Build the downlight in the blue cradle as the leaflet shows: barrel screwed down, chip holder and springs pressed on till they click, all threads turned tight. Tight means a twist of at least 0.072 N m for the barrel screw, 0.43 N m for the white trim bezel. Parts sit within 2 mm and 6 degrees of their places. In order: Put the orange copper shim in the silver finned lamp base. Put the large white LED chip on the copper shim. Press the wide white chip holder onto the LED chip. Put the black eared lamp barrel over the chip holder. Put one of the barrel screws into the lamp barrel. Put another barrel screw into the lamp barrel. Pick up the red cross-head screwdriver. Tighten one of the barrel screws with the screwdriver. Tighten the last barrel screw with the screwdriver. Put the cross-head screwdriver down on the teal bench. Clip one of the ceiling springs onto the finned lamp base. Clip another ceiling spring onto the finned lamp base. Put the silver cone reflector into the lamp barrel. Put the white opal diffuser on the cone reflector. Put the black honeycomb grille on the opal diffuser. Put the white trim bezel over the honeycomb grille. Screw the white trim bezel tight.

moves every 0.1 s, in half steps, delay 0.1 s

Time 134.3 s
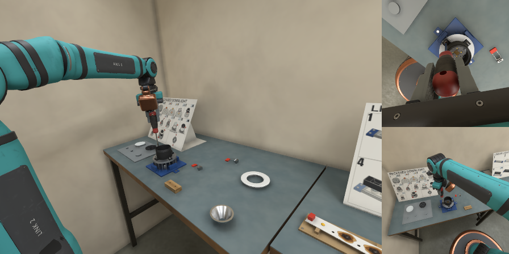C516 R448543453500600502600500510031

hold
hold
R500498498500492498500
R500494498500476498500
R498492498500438498500
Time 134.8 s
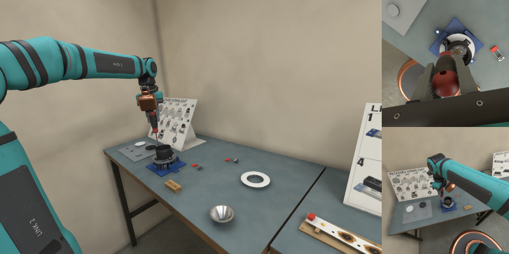C516 R448543453500600502599500512031

R496492496500400498500
R495494495500372498500
R494496494501360498500
R494496494498358499500
R495496493499356499500
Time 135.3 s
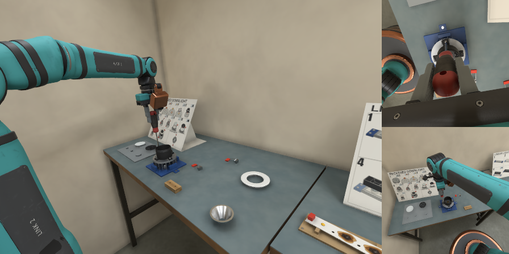C516 R448542452499600501567500574031

R497496492500356500500
R498498492500356500500
R500498492500356500500
R502498492500356500500
R503498492500356500500
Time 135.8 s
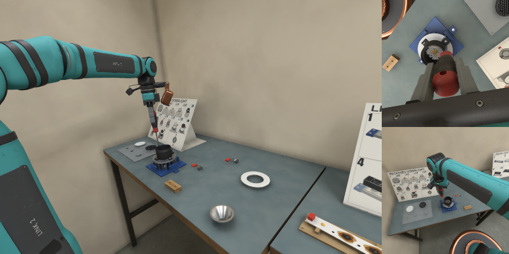C516 R447542451499600499474500597031

R502498494502356501500
R503498495503356499500
R504498496503354500500
R503498498503354501500
R504498498501356502500
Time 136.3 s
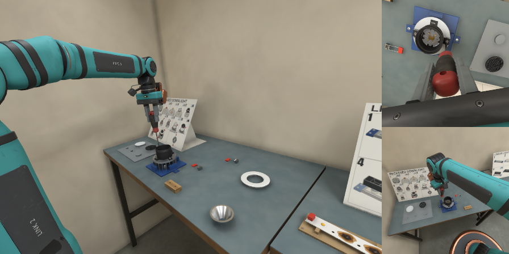C516 R448542450501600498402501519031

R504498501502356502500
R504498500502356500500
R504498501500356500500
R504498502501356498500
R503498502500356500500
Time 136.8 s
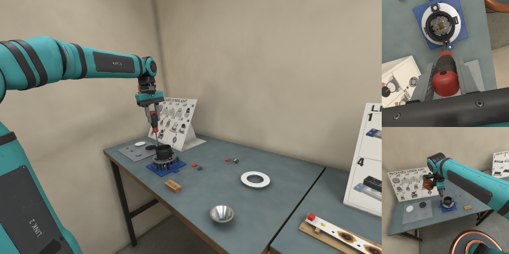C516 R449542451502600499424501435031

R503498503500354500500
R500496504500354500500
R500498504499358498500
R498500502500392500500
R498506500
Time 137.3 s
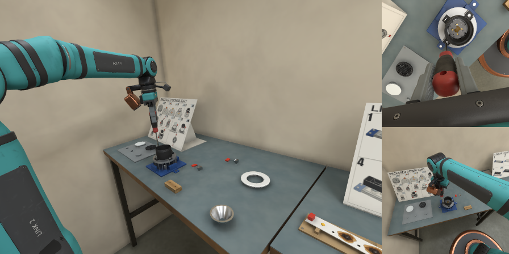C516 R450542452502600501521501402031

R498506498500510500500
R499508496500574500500
R499506496500620500500
R499502494502640500500
R498502494502648502500
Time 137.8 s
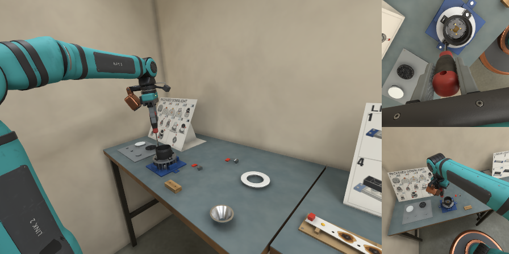C516 R450543451502600499480500402031

R496502493502650502500
R495502493503650501500
R494502495503650500500
R493502496503650500500
R492502498503652499500
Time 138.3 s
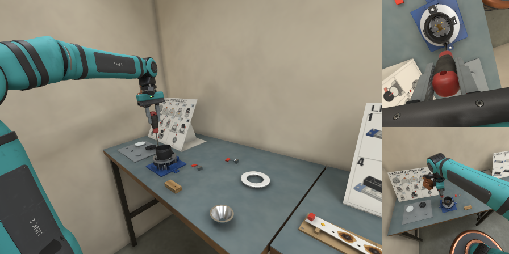C516 R449543450501600498410500457031

R492502499503652499500
R492502501502652498500
R494502502502650500500
R495502504502650499500
R496502505504650498500
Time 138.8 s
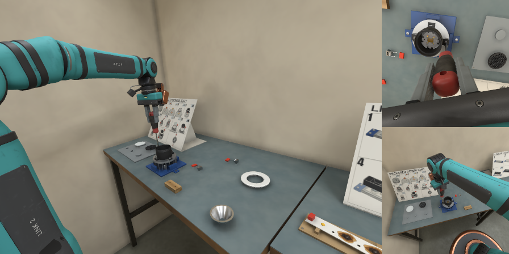C516 R448543450499600498417500556031

R495502504503650497500
R496502505502650497500
R499502506501650498500
R500502506502650499500
R502502506502652498500
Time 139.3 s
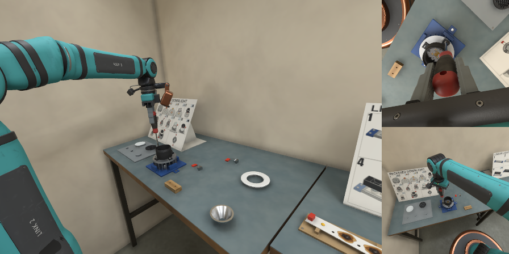C516 R447543452498600500516500599031

R503502504502652498500
R503502503502650499500
R506502501502650499500
R506502500500648500500
R504502501500614500500
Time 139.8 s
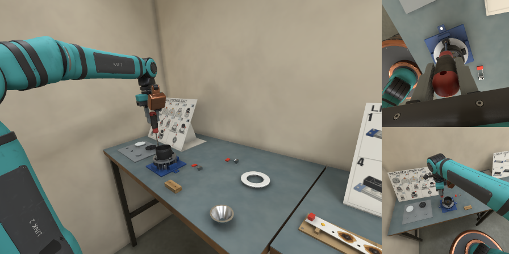C516 R448543452499600502589500546031

R503502499500568500500
hold
hold
hold
hold
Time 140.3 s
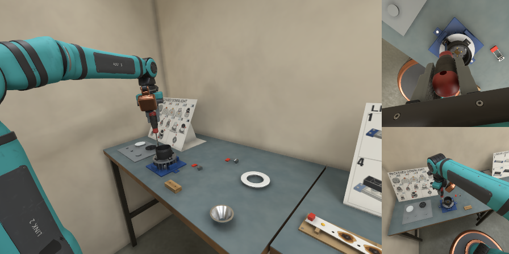C516 R448543453500600502600500508031

R500498500500492500500
R498494500500476500500
R496492498500438498500
R495492495500400498500
R495494495500370498500
R496496494501358498500
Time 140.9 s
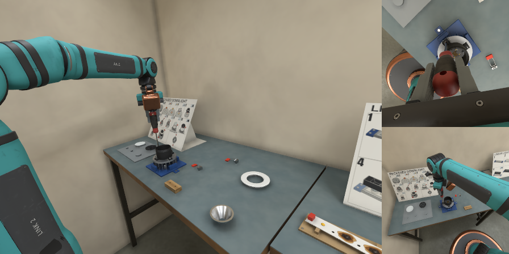C516 R448543453499600502594500534031

R496496495500352500500
R495496493500352500500
R497498492500352500500
R499498492501352497500
R500498492502352498500
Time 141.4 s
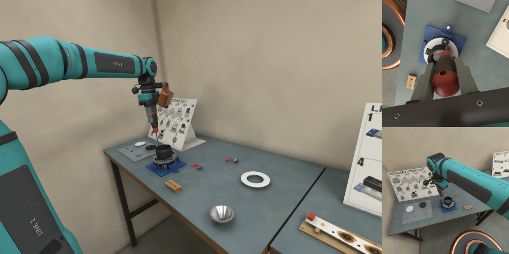C516 R447542452498600500521500598031

R502498492502352498500
R504498493500352498500
R502498494501352498500
R503498495501352498500
R504498496503352500500
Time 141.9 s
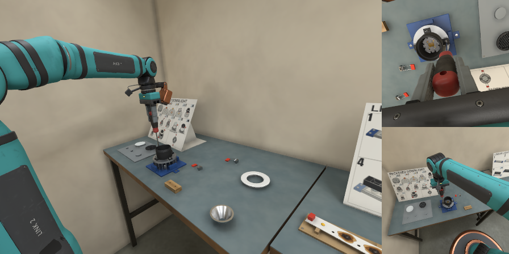C516 R448542451499600498427501568031

R505498497501350502500
R504498499501358502500
R504502500502396500500
R502506498502450500500
R499506498502522500500
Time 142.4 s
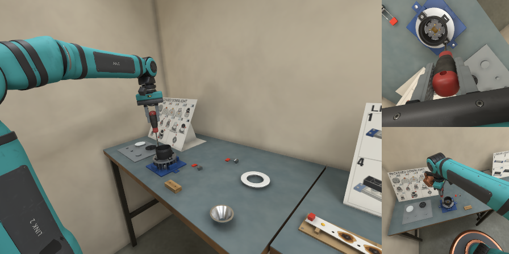C516 R449542450501600498403500476031

R496506499502580501500
R494506500502620499500
R494504501502636498500
R494502502502640500500
R495502503502642500500
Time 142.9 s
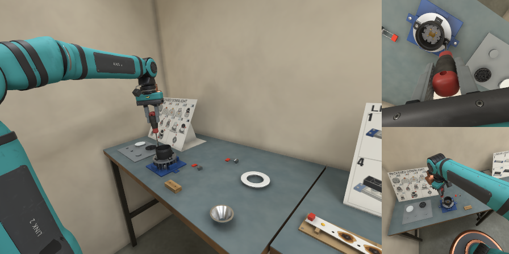C516 R448543450500600498405500531031

R495502504502642499500
R495502503503644498500
R496502504503644497500
R500502504504644498500
R500502504503642499500
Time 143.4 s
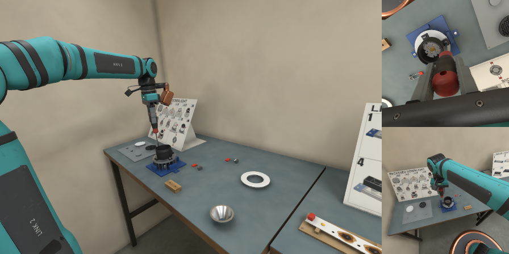C516 R447543451498600499464500593031

R501502506502642498500
R502502506502642498500
R503502505502636498500
R503502503502600499500
hold
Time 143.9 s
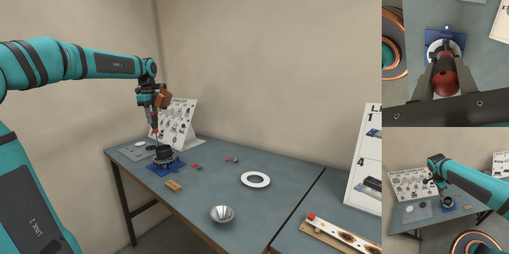C516 R447543452498600501557500582031

hold
R500502500501508499500
hold
hold
hold
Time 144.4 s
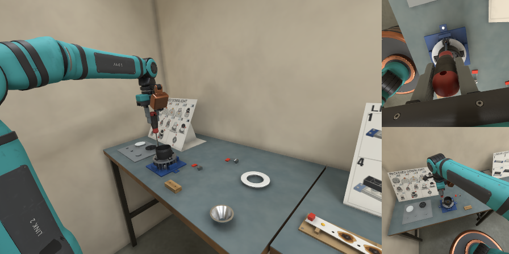C516 R448543452498600501575500566031

R501502498501536498500
R503502500501572498500
R503502500501602498500
R503502499501606498500
R503502499501580498500
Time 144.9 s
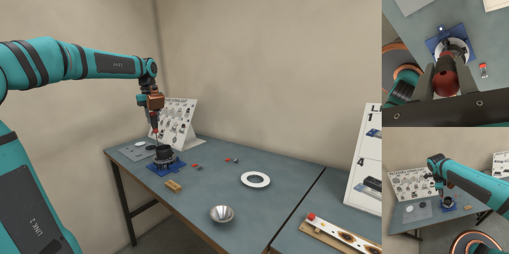C516 R448543453499600502591500541031

hold
hold
hold
hold
hold
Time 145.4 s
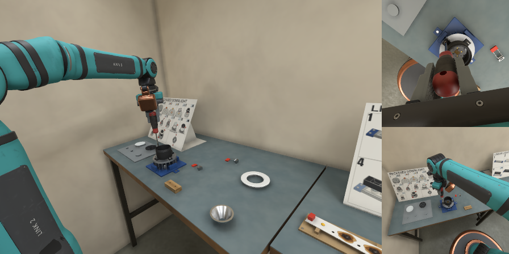C516 R448543453500600502600500508031

hold
R500496498500492498500
R498492498500476498500
R496492498500438498500
R496492498500400498500
R495494495500370498500
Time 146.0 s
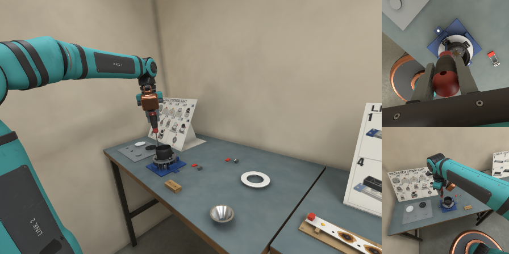C516 R448543453500600502596500527031

R496496494500358500500
R495498492500352500500
R497498492500352500500
R497498492500352500500
R499496492500352500500
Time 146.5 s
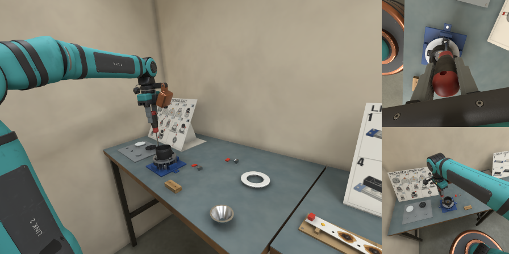C516 R447542452499600500531500595031

R500496492500352498500
R500496492502352498500
R502498492500352498500
R502498495500352500500
R503498495500352500500
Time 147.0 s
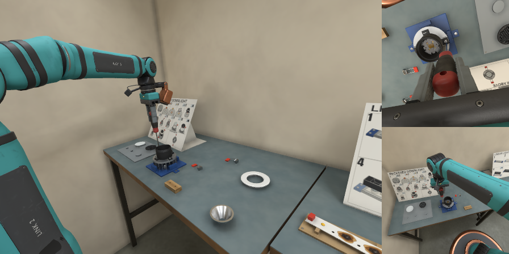C516 R448542451500600499434500575031

R504498496500352500500
R505498497500352500500
R505498496500358500500
R504502498500396500500
R502506498500450500500
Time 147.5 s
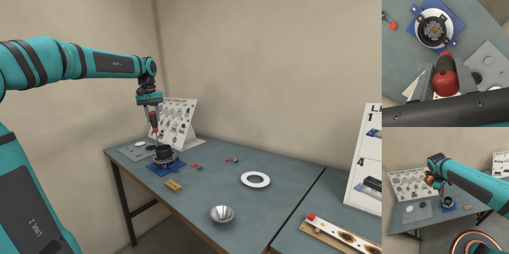C516 R449542450501600499401501483031

R499508498500524500500
R496508499499584502500
R494508498499626502500
R494508499500644502500
R492508500500650502500
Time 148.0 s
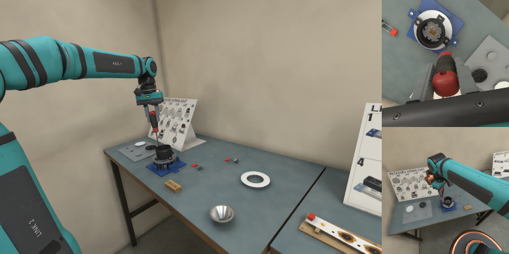C516 R448542450500600499403500524031

R492508502500650502500
R494508501500618500500
R496508501500574500500
hold
hold
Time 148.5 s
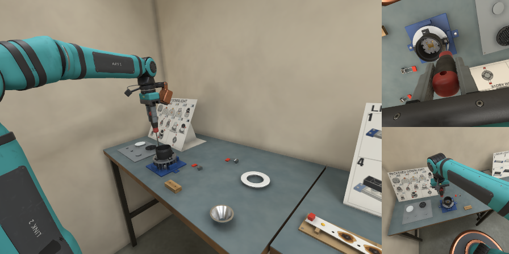C516 R447542451499600500441500581031

hold
hold
R499502497499492502500
R499496497499476502500
R501496496498438499500
R501494496498400499500
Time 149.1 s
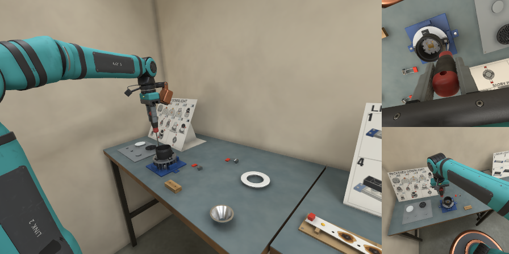C516 R448542451499600500440500580031

R502496494500370500500
R505496496500358500500
R505496497500354500500
R506496498500352500500
R504496500500352500500
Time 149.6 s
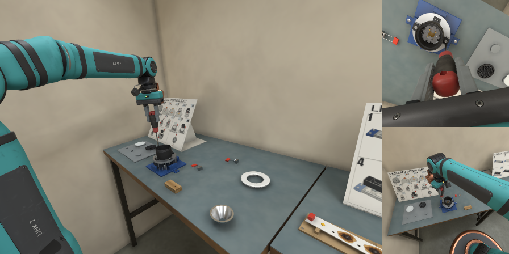C516 R448542450500600499401500510031

R504498500500352500500
R504498501500352500500
R503498502498352499500
R503496503499352499500
R501496502499352498500
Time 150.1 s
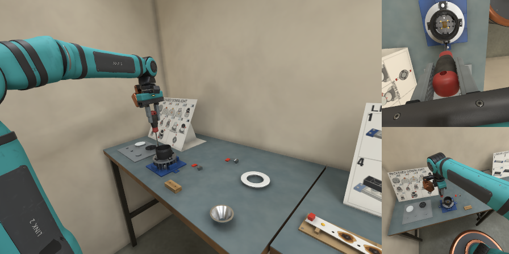C516 R449542451501600499441500420031

R499496503500350500500
R498498502500350500500
R498498504500352500500
R497500504498360500500
R497504501498398499500
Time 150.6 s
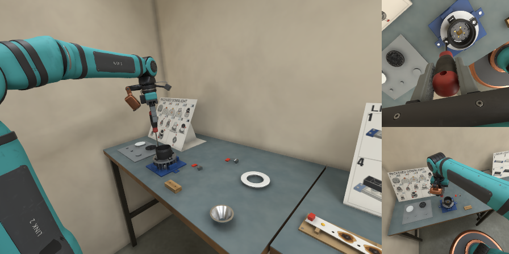C516 R449542452502600501539500408031

R498508499498450499500
R498508496500524500500
R500504494501584499500
R501504493500624500500
R502504494502642501500
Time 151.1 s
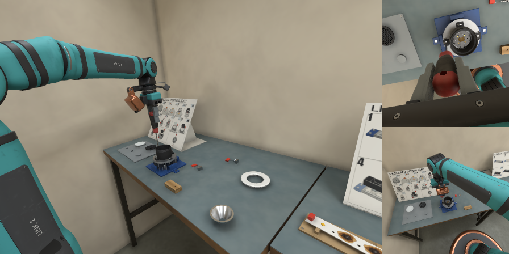C516 R449543452502600501554500416031

R501504494502648501500
R498504493502650501500
R498504494502618500500
R497502496502574500500
hold
